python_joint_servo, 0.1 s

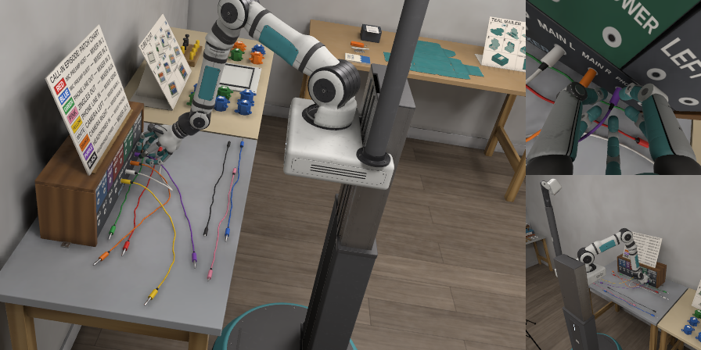R joints 28 65 105 -34 -37 115, 631 -208 69, 71 0 -71, -22 -95 -22, 39, tips 0 -28 146, 26 -8 147, 16 22 147, -16 22 147, -26 -9 147. Torso joints 908. Camera 221 1493 1169, 0 -84 -55, -99 -8 13
arm.servo_j([0.487, 1.133, 1.839, -0.588, -0.640, 2.015])
arm.gripper.move(0.039)
arm.move_thumb(0.000, -0.028, 0.146)
arm.move_index(0.026, -0.008, 0.147)
arm.move_middle(0.016, 0.022, 0.147)
arm.move_ring(-0.016, 0.022, 0.147)
arm.move_little(-0.026, -0.009, 0.147)
torso.move(0.908)

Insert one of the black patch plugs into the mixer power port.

arm.servo_j([0.501, 1.080, 1.904, -0.584, -0.651, 2.004])
arm.move_ring(-0.017, 0.022, 0.146)
arm.move_little(-0.027, -0.009, 0.147)
